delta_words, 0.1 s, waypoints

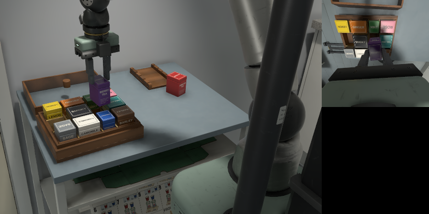R -155 444 920, 1 100 -1, 80 0 59, 37. Base. Camera 620, 2 50 87, 100 -4 0

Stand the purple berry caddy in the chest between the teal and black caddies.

R left 8 down 8 cw 5 close 11 B500501500
